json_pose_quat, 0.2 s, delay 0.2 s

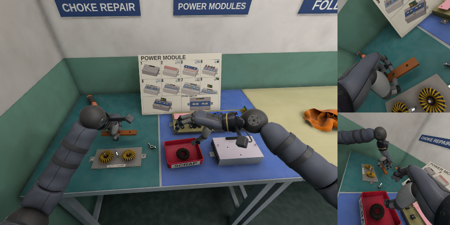R 518 -25 950, 1 55 -84, 34 79 52, 61, tips 16 9 124, 24 85 126, 7 84 126, -10 40 66, -21 39 59. L 569 255 872, 0 0 -100, -99 -11 0, 10, tips 18 -29 106, 18 -64 108, 6 -44 64, -10 -41 57, -22 -41 52. Base. Camera 135 7 1386, 75 6 -66, 8 -100 0
{"right": {"position": [0.518, -0.025, 0.950], "rotation": [0.046, -0.166, -0.944, -0.281], "gripper": 0.061, "thumb": [0.016, 0.009, 0.124], "index": [0.024, 0.085, 0.126], "middle": [0.007, 0.084, 0.126], "ring": [-0.010, 0.040, 0.066], "little": [-0.021, 0.039, 0.059]}, "left": {"position": [0.569, 0.255, 0.872], "rotation": [0.001, -0.746, 0.666, 0.001], "gripper": 0.010, "thumb": [0.018, -0.029, 0.106], "index": [0.018, -0.064, 0.108], "middle": [0.006, -0.044, 0.064], "ring": [-0.010, -0.041, 0.057], "little": [-0.022, -0.041, 0.052]}, "base": [0.000, 0.000, 0.000]}

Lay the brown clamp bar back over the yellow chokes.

{"right": {"position": [0.517, -0.025, 0.950], "gripper": 0.060, "middle": [0.007, 0.085, 0.126]}, "left": {"position": [0.505, 0.248, 0.874], "rotation": [-0.001, -0.753, 0.658, 0.002], "gripper": 0.000, "thumb": [0.017, -0.032, 0.104], "index": [0.019, -0.057, 0.105], "middle": [0.006, -0.045, 0.063], "ring": [-0.011, -0.043, 0.056], "little": [-0.022, -0.042, 0.051]}}
